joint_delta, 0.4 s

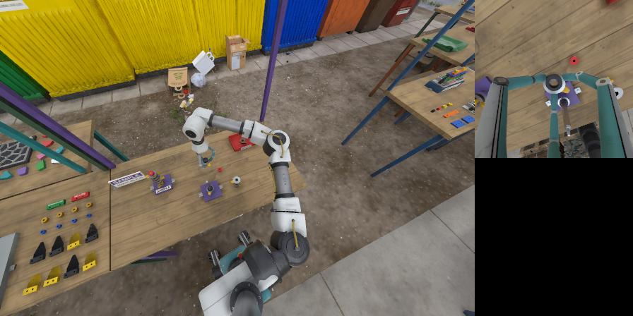R joints 107 32 -92 78 -81 96 21, 611 -103 151, 1 0 -100, -91 -42 -1, 36, tips 0 -23 198, 21 13 199, -22 14 199. Torso joints 283. Camera 120 -40 952, 45 -25 -86, -49 -87 0

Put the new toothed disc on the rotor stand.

R542519538664559536675485t500518494i474485490m526486490
